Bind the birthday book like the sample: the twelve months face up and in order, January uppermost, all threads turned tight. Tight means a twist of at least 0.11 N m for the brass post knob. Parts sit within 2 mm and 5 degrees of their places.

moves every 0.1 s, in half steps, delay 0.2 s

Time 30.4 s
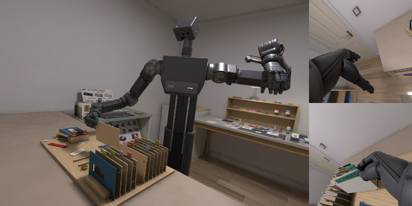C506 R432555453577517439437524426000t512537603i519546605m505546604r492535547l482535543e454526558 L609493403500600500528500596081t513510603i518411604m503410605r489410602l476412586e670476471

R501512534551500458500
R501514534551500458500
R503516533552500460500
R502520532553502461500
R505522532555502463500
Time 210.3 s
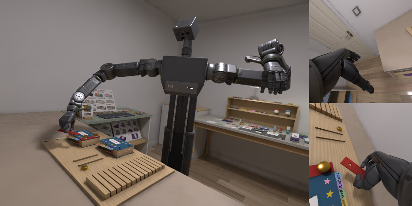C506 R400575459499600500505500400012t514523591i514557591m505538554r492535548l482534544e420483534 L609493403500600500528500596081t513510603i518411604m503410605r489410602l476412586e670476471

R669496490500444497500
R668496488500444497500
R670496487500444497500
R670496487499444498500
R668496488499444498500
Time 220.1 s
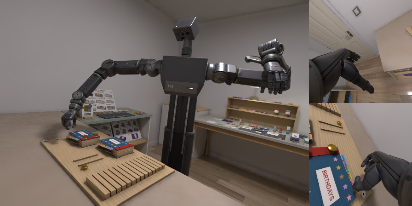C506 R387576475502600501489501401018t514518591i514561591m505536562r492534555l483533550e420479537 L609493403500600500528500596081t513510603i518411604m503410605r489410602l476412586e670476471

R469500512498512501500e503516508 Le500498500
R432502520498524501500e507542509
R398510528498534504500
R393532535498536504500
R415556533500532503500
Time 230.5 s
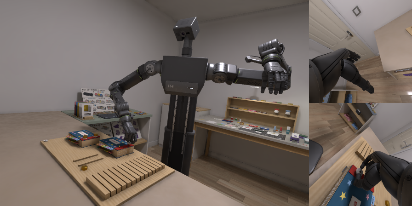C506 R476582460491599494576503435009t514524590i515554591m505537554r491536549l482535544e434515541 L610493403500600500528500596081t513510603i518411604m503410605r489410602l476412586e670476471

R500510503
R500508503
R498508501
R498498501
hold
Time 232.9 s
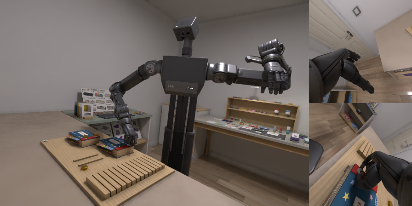C506 R476585460491599494576503435009t513524590i515554591m505537554r491536549l482535544e435516541 L610493403500600500528500596081t513510603i518411604m503410605r489410602l476412586e670476471

Rt501502499i501498499
Rt500501500i500500501
Rt500499500i500501500
Rt499498500i499502500
Rt499497500i499503500
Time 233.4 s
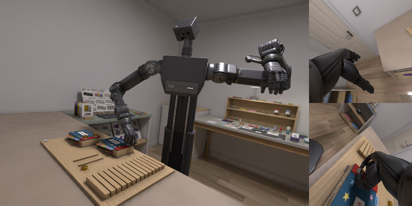C506 R476585460491599494576503435009t513524590i515555591m505537554r491536549l482535544e435516541 L610493403500600500528500596081t513510603i518411604m503410605r489410602l476412586e670476471

Rt499496500i499504500
Rt500497500i499505501
Ri499505501
Ri499505501
Ri500502501m500499503r500499502l500499502
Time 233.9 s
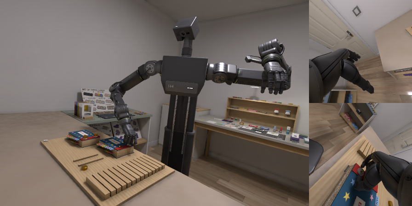C506 R476585460491599494576503435016t512520590i514559591m505537554r491536549l482535544e435516541 L610493403500600500528500596081t513510603i518411604m503410605r489410602l476412586e670476471

R500498500t501499501i500500501m500500505r500499504
R500494500i500499500m500499506r500500503
R501482502m500500505r500500503l500500501
R500460503t501499500l500500501
R490444503500504500500l500500501
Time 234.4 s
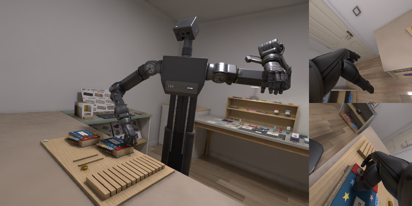C506 R476584460491599494576503435017t513519591i514561591m505536560r491535552l482534546e435516541 L610493403500600500528500596081t513510603i518411604m503410605r489410602l476412586e670476471

R471438505499512498500m500500501r500500501l500500501
R439450507499526498500l500500501
R402470510498544497500l500500501
R370488512498558497500r500499501l501500501e476422534
R353498513499566496500l501500501e484432535
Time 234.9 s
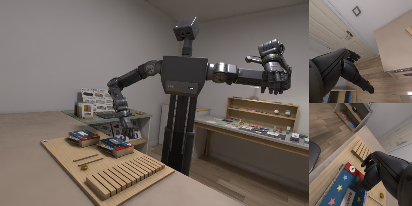C506 R468574461491599494568502426018t514518590i514561591m505536562r492535554l481534548e429505544 L610493403500600500528500596081t513510603i518411604m503410605r489410602l476412586e670476471

R346502513499570496500e495452536
R341504514498572497500r500499501l500500501e507476538
R341504514498572497500e518500539
R340504515499572498500e523518536
R340504515499572498500l500499501
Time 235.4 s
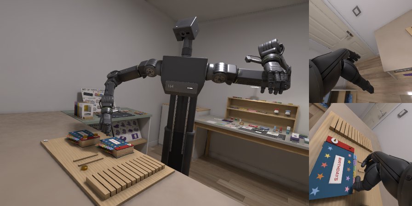C506 R437574463493600497526499403018t514518590i514561591m505536562r492534556l482534549e428495551 L609493403500600500528500596081t513510603i518411604m503410605r489410602l476412586e670476471

R339504518499574498500
R339504518499574498500
R341504517499574498500
R341504517499574498500
R343506516498572497500
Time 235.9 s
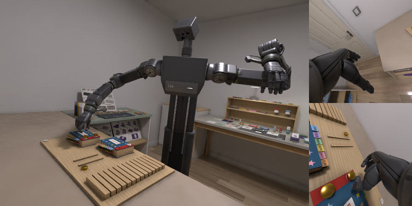C506 R404575466495600500475498403018t514518590i514561591m505536562r492533556l482533550e431501554 L609493403500600500528500596081t513510603i518411604m503410605r489410602l476412586e670476471

R343506516498572497500
R343506516498572497500
R345508516500572497500
R353512516500570497500
R379526513500558500500
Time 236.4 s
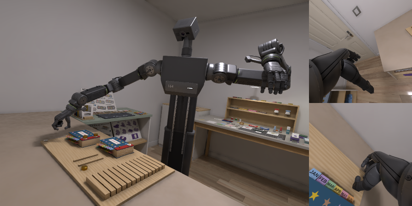C506 R372576469499600500431499428018t514518590i514561591m505536562r492533556l482533550e431509543 L609493403500600500528500596081t513510603i518411604m503410605r489410602l476412586e670476471

R416548509500540500500
R455566504501524502500
R481572502
R497564500
R503548500
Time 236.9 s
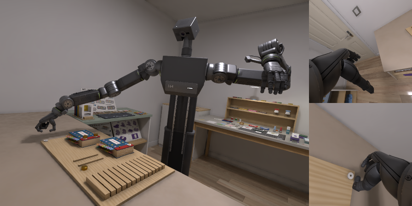C506 R354585471501600500413500450018t514518590i514561591m505536562r492533556l482533550e431515523 L609493403500600500528500596081t513510603i518411604m503410605r489410602l476412586e670476471

R504532499
hold
hold
hold
hold
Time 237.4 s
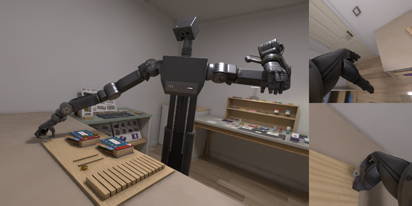C506 R354592470500600500413500451018t514518590i514561591m505536562r492533556l482533550e433517517 L609493403500600500528500596081t513510603i518411604m503410605r489410602l476412586e670476471

hold
hold
hold
R503498500
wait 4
R502502503
R505506504499500498500
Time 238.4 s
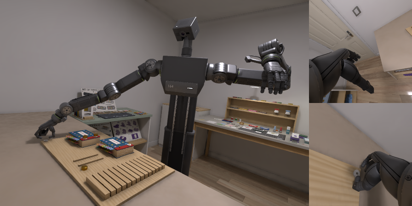C506 R354592470500600500413500451018t514518590i514561591m505536562r492533556l482533550e433517517 L609493403500600500528500596081t513510603i518411604m503410605r489410602l476412586e670476471

R505512504
R504512502
R501512502
R501510502
R501510502
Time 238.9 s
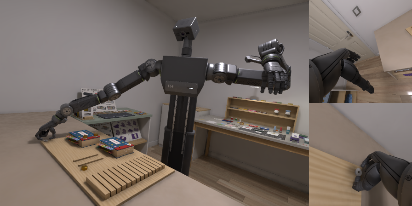C506 R355594470500600500413500451018t514518590i514561591m505536562r492533556l482533550e433518515 L609493403500600500528500596081t513510603i518411604m503410605r489410602l476412586e670476471

R501508502
R501508502
R501506502
R501506502
R501498502i500501501
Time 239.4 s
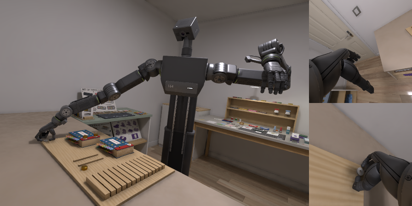C506 R355596470500600500413500451018t514518590i514560591m505536562r492533556l482533550e433517512 L610493403500600500528500596081t513510603i518411604m503410605r489410602l476412586e670476471

hold
hold
hold
hold
hold
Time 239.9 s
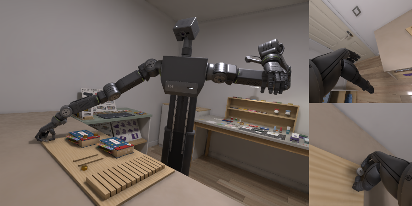C506 R355596470500600500413500451018t514518590i514560591m505536562r492533556l482533550e433517512 L609493403500600500528500596081t513510603i518411604m503410605r489410602l476412586e670476471

R501502502t501503500i500498501
Ri500498500r500500499
R501504502t500504499i500496499m500500497r500500498l501500498
R502506503t500504499i501496499r500500497
Rl501500498
Ri500497500m500500497r500500498l501500498
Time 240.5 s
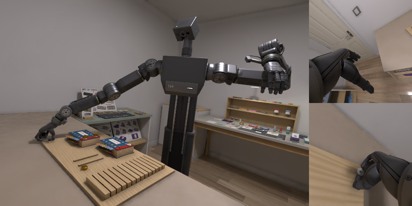C506 R355596470500600500413500451013t514522590i514558590m505536560r492533554l482533549e433517511 L609493403500600500528500596081t513510603i518411604m503410605r489410602l476412586e670476471

Rt500502500i500497500r500500498
Rm500500497r500500498l500500498
Rt500502500i500497500m500500497r500500498l500500498
Rt500503500r500501498
Ri500497500m500501498l500501499
R501502502r500501499l500501499
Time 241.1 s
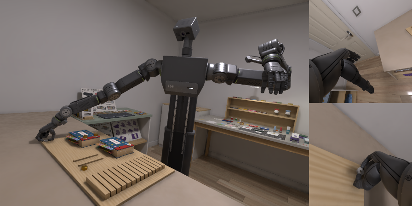C506 R355596470500600500413500451009t514524589i515555590m505537555r492533551l482533545e433517511 L610493403500600500528500596081t513510603i518411604m503410605r489410602l476412586e670476471

hold
Rt501503500r500501499l500501499
R501500502
R501498502
R501494502
R501486502t501504499i501497499r499501499
R500472503
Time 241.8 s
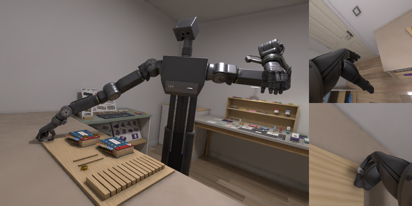C506 R355596470500600500413500451009t514525590i515554591m505538554r492535549l482535544e433517512 L610493403500600500528500596081t513510603i518411604m503410605r489410602l476412586e670476471

R501452502i500496499
R501436502t500503499i500496499
R503422500
R510420500500496500500
R525422496500488500500
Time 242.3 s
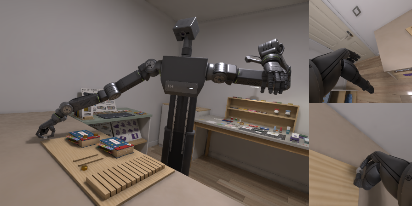C506 R355588471500600500413500451008t515525590i515554591m505538554r491536548l482535544e432516522 L609493403500600500528500596081t513510603i518411604m503410605r489410602l476412586e670476471

R554438491499474498500
R593460483499454498500
R628480476499438498500
R649492473499426498500
R658496471500422497500t500505498
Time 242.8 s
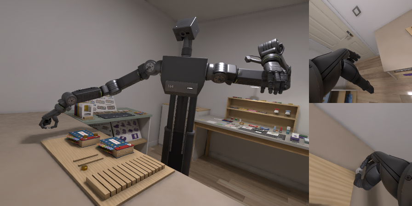C506 R364575469499600500422500437008t515525591i515554591m505538554r491536548l482535544e430510539 L609493403500600500528500596081t513510603i518411604m503410605r489410602l476412586e670476471

R659498470500420497500
R661498469500420497500
R659500470500420497500e491468517
R659500470500420497500e488472504
R658498471499422498500
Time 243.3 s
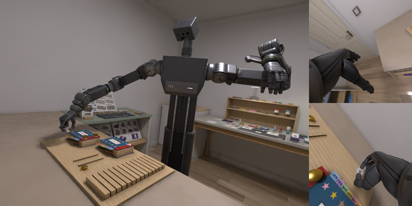C506 R396575462499600501466500406008t514525590i515554591m505538554r491536548l482535544e431504548 L609493403500600500528500596081t513510603i518411604m503410605r489410602l476412586e670476471

R659498470498422497500
R659498470499422496500
R659498470500420497500
R656496470500420497500
R656496470499420498500
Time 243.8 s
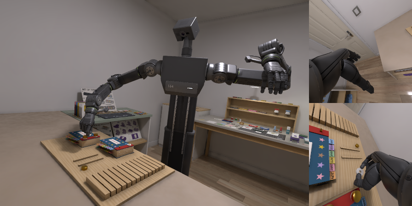C506 R428575456499600501521501402008t514525590i515554591m505538554r491536548l482535544e429503545 L609493403500600500528500596081t513510603i518411604m503410605r489410602l476412586e670476471

R654498469499422498500
R638502472499430498500
R610508478499444498500
R575514485499462498500
R539520492
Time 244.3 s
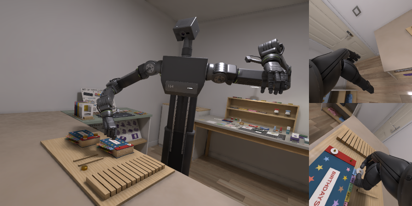C506 R459575450499600501568502426008t514525590i515554591m505538554r491536548l482535544e432514535 L610493403500600500528500596081t513510603i518411604m503410605r489410602l476412586e670476471

R514518499
R503512500
R498504501499500498500
hold
hold
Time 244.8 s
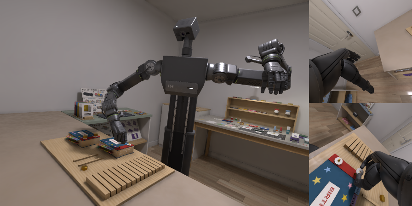C506 R466578448499600501576501435008t514525590i515554591m505538554r491536548l482535544e434518532 L610493403500600500528500596081t513510603i518411604m503410605r489410602l476412586e670476471

R501500502
hold
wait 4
R500500503503500500500
R500500503509500498500
R501500502513502497500
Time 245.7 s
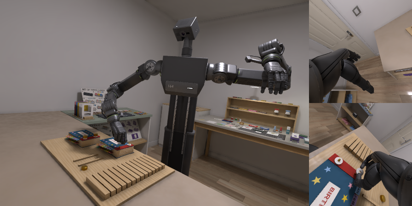C506 R466579448500600501576500435008t514525590i515554591m505538554r491536548l482535544e434518532 L610493403500600500528500596081t513510603i518411604m503410605r489410602l476412586e670476471

R500500500516502498500
R500500500516502498500
R500500500516500498500
R501502502513500497500
R500504503
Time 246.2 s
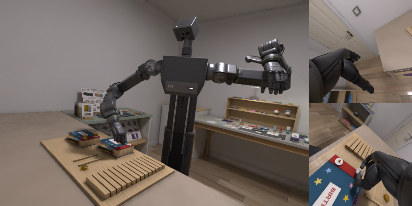C506 R466579448502599511576506435008t514525590i515554591m505538554r491536548l482535544e434519528 L610493403500600500528500596081t513510603i518411604m503410605r489410602l476412586e670476471

R498504501
R500506503
R500506503
R501506502
R501506502
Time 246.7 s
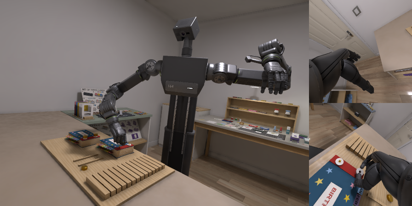C506 R466580448502599514576508435008t514525590i515554591m505538554r491536548l482535544e435520527 L610493403500600500528500596081t513510603i518411604m503410605r489410602l476412586e670476471

R500508500
R498510501
R500510503
R500510503
R500508503
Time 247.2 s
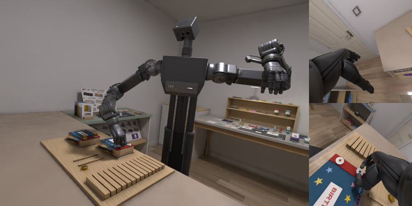C506 R466582448502599515576508435008t514525590i515554591m505538554r491536548l482535544e435520526 L610493403500600500528500596081t513510603i518411604m503410605r489410602l476412586e670476471

R500510503
R501508502
R501508502
R501498502
R500494503
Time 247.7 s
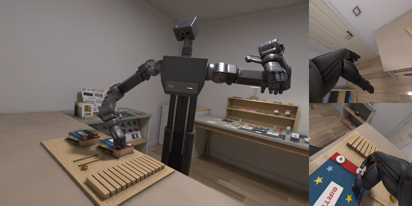C506 R466584448502599514576508435008t514525590i515554591m505538554r491536548l482535544e436521526 L610493403500600500528500596081t513510603i518411604m503410605r489410602l476412586e670476471

hold
hold
hold
hold
hold
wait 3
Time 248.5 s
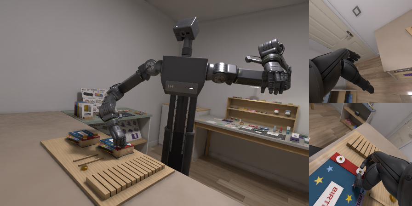C506 R466583448502599514576508435008t514525590i515554591m505538554r491536548l482535544e436521527 L610493403500600500528500596081t513510603i518411604m503410605r489410602l476412586e670476471

R501500502
hold
R501502502
R501504502
R500506503
R500508503
R500508503
R501506502
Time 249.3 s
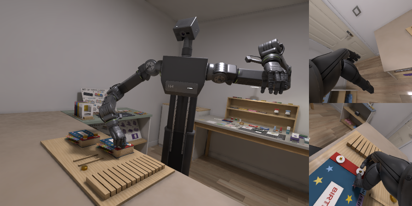C506 R466584448502599514576508435008t514525590i515554591m505538554r491536548l482535544e436521526 L610493403500600500528500596081t513510603i518411604m503410605r489410602l476412586e670476471

R500500503
hold
hold
hold
hold
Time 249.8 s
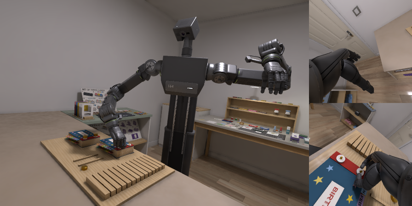C506 R466584448502599514576508435008t514525590i515554591m505538554r491536548l482535544e436521526 L610493403500600500528500596081t513510603i518411604m503410605r489410602l476412586e670476471

hold
Rt501503499i501495498
R501500502t500502499i500498499
Rt500499500i500501500
hold
Rt500498500i500502500
Rt500497500i500503500
Rt499496500i499504500
Rt500496500i499504500m500499504r500500502l500500502
Rm500500505r500500503l500500503
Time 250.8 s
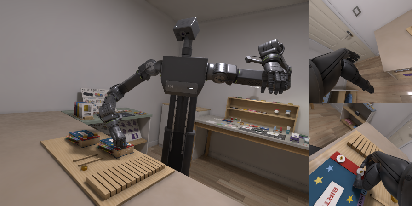C506 R466584448502599514576508435013t514522590i514557591m505538554r491536548l482535544e436521526 L610493403500600500528500596081t513510603i518411604m503410605r489410602l476412586e670476471

Rm500500505r500500504
Rm500500504l501498503
R500496503m500499503r501498503l501498503
R500494503t500499501r500498503
R500486503m500500501r500499503
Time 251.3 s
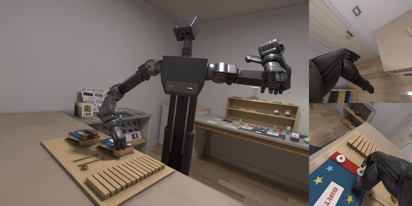C506 R466584448502599514576508435016t514519590i514560591m505537561r491535553l482533548e436521526 L610493403500600500528500596081t513510603i518411604m503410605r489410602l476412586e670476471

R501478502l500500501
R500470500
R498470501
R498474501
hold
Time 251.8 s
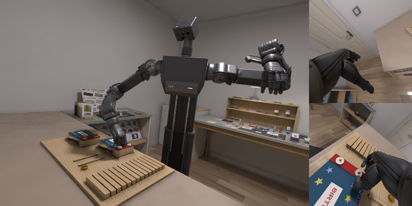C506 R466580448502599514576508435017t514518591i514560591m505537562r491534556l482533550e435520527 L610493403500600500528500596081t513510603i518411604m503410605r489410602l476412586e670476471

hold
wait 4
Rt500499501i500502502m500500501
Rt501495507i500508509m500501511
Rt501484513i502519514m499514532
Rt499476511i503524510m499534540
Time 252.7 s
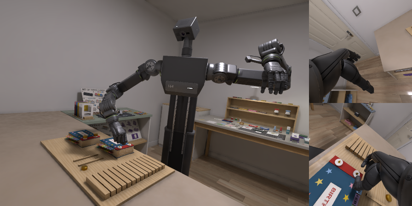C506 R466578448502599514576508435019t514518591i514561593m505536563r491534556l482533550e434519527 L610493403500600500528500596081t513510603i518411604m503410605r489410602l476412586e670476471

Rt499477505i505518503m500545529
Rt498486500i505508499m501539511
Ri503503499m501523501
hold
Ri501501500m501500500
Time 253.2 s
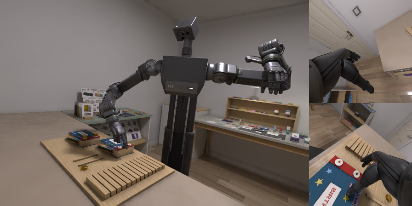C506 R466578448502599514576508435081t513490603i519586605m505583606r491534556l482533550e434519527 L610493403500600500528500596081t513510603i518411604m503410605r489410602l476412586e670476471

R500486503t500506501i500495500m500492500
R500464500500502500500t500511501i500489500m500488500
R488452484498514501500t500513501i500489500m500488500
R469454460495534504500t500512500i500489500m500488500
R449470434494554505500t500512500i500488500m500488500
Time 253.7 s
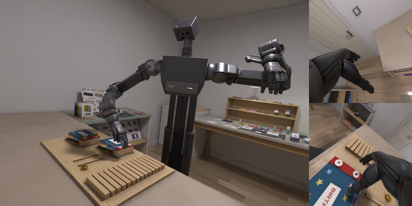C506 R466575448502599514575508435068t513498604i520578605m505579605r491534556l482533550e433517527 L610493403500600500528500596081t513510603i518411604m503410605r489410602l476412586e670476471

R430488410491572507500t500512500i500490500m500493500
R420500397491584507500t500506500i500499500m500498500r500500499
R415506391489590509500t500501500i500498500m500498500r501500500
R415508391487590510500i500499500m500499500r501500500
R418510391487590510500t500504499i500496499m500497499r500500499l500500499
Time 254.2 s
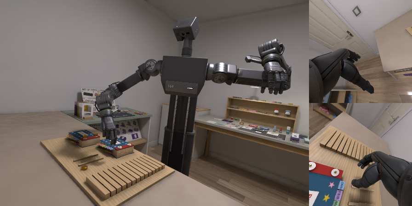C506 R454571432503600509540507409041t513513605i520567606m505567605r491534555l482533550e435520521 L610493403500600500528500596081t513510603i518411604m503410605r489410602l476412586e670476471

R430524407489578509500t500502500i500498500m500498500r499500500l501500500
R446542428491560507500t500503500i500498500m500498500
R467560457495538506500t500507500i500496500m500496500r500500498l500501499
R484568479t500501500i500501500m500499500r500500501l500500501
R494562495t500499500m500501500r500500501l500500501
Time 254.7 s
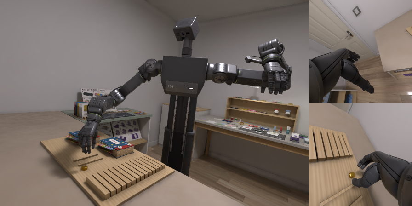C506 R439576412502600501487501401036t513515604i520563605m505564605r491534555l483533550e444529509 L610493403500600500528500596081t513510603i518411604m503410605r489410602l476412586e670476471

R498546501i500502500
R500528503m500501500
R501514502498500501500
hold
hold
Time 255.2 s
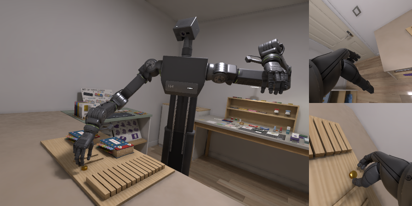C506 R438586411500600501481501402036t512515604i520563605m505564605r492534556l482533550e447531507 L610493403500600500528500596081t513510603i518411604m503410605r489410602l476412586e670476471

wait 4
R498498501
hold
hold
R500498503
hold
hold
R500510503
R500520503
R500528503
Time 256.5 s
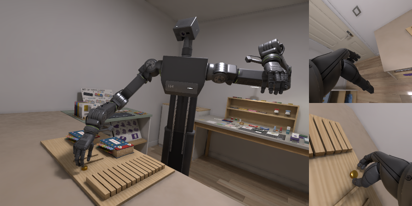C506 R438587411500600500481500402036t512515604i520563605m505564605r492534556l482533550e448531507 L610493403500600500528500596081t513510603i518411604m503410605r489410602l476412586e670476471

R500526503t500503500i500497500m500497500
R500518503t500505500i500495500m500495500
Rt500505500
Rt500504500i500495500m500495500
Rt500504500i500495500m500495500
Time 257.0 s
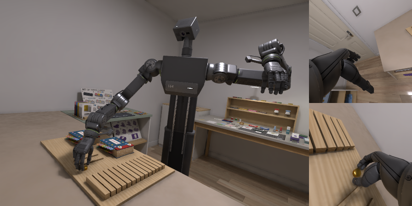C506 R437591411500600500481500402029t513519604i520560605m505560605r492534556l482533550e449532506 L610493403500600500528500596081t513510603i518411604m503410605r489410602l476412586e670476471

Rt500499500i501500500m500499500
Rt500505499i500498499m500498499r500500499l500500499
Rt501512497i499495498m500495498r500500497l500500498
Rt502519495i499491498m500492497l501500498
Rt502516495l501500498
